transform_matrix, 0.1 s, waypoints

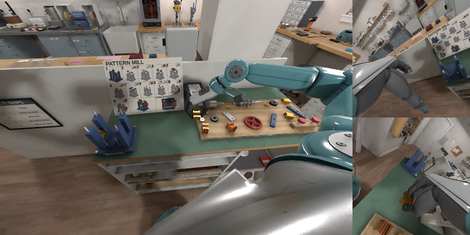R 392 -294 1007, 0 0 -100, 51 86 0, 24, tips 15 27 124, 24 66 125, 7 66 125. L 413 230 1322, 0 0 -100, -100 0 0, 96, tips 15 12 123, 21 -106 124, 4 -106 125. Base. Head -30 48. Camera 129 -40 1382, 58 -33 -74, -50 -87 0
right matrix: -0.859 0.512 -0.002 0.392 0.512 0.859 -0.001 -0.294 0.001 -0.002 -1.000 1.007; gripper: 0.024; thumb: 0.015 0.027 0.124; index: 0.024 0.066 0.125; middle: 0.007 0.066 0.125
left matrix: 0.001 -1.000 -0.001 0.413 -1.000 -0.001 0.001 0.230 -0.001 0.001 -1.000 1.322; gripper: 0.096; thumb: 0.015 0.012 0.123; index: 0.021 -0.106 0.124; middle: 0.004 -0.106 0.125
base: 0.000 0.000 0.000
head: -0.523 0.836

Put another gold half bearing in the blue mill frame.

right matrix: -0.880 0.474 0.000 0.439 0.474 0.880 0.001 -0.186 0.001 0.001 -1.000 1.032; gripper: 0.009; thumb: 0.017 0.046 0.119; index: 0.023 0.055 0.123; middle: 0.006 0.056 0.122
left matrix: 0.001 -1.000 -0.001 0.413 -1.000 -0.001 0.000 0.230 0.000 0.001 -1.000 1.323
head: -0.519 0.837
